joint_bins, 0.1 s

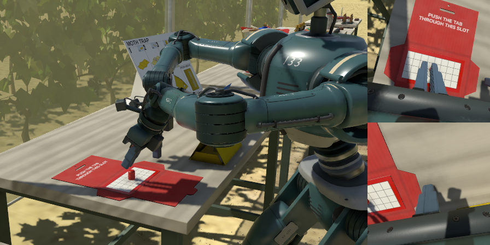R joints 94 59 -106 124 -94 79 -76, 367 -225 24, -1 0 -100, -63 -77 1, 0. L joints 88 10 -97 98 63 -65 57, 469 -99 57, 39 -30 -87, -61 -79 0, 7. Torso joints 309. Base. Camera 619 964 503, -25 -92 -30, -97 26 2

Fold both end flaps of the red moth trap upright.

127 127 128 128 127 127 128 0 129 126 130 107 150 116 103 0 128 128 128 128
